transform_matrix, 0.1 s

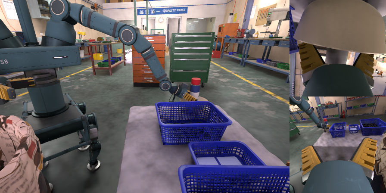R 400 -57 284, 44 89 -7, 90 -44 1, 87. L 544 711 87, 58 68 -45, -77 64 -2, 87. Camera 1016 -16 434, -74 56 -38, 61 80 -1
right matrix: 0.019 0.898 0.441 0.400 0.069 -0.441 0.895 -0.057 0.997 0.013 -0.070 0.284; gripper: 0.087
left matrix: -0.274 -0.771 0.575 0.544 -0.363 0.637 0.680 0.711 -0.890 -0.023 -0.455 0.087; gripper: 0.087

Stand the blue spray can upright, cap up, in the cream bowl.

right matrix: 0.019 0.897 0.441 0.400 0.068 -0.441 0.895 -0.057 0.997 0.013 -0.070 0.284
left matrix: -0.275 -0.771 0.575 0.531 -0.363 0.637 0.680 0.694 -0.890 -0.021 -0.455 0.105
